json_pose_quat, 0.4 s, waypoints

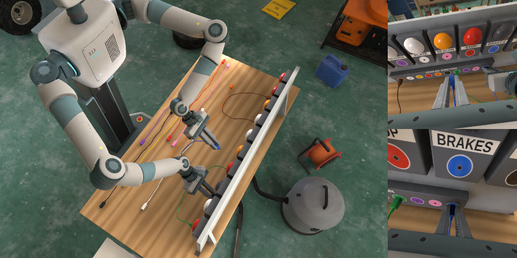R 788 -188 79, 70 0 -71, 0 -100 0, 14. L 688 -12 225, 71 0 -70, 0 -100 0, 14. Base. Camera 910 -521 1446, -26 38 -89, 85 52 -2
{"right": {"position": [0.788, -0.188, 0.079], "rotation": [0.000, 0.926, 0.001, 0.378], "gripper": 0.014}, "left": {"position": [0.688, -0.012, 0.225], "rotation": [0.001, -0.923, -0.001, -0.384], "gripper": 0.014}, "base": [0.000, 0.000, 0.000]}

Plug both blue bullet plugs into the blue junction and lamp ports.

{"right": {"rotation": [-0.003, 0.924, -0.001, 0.383], "gripper": 0.029}, "left": {"gripper": 0.000}}
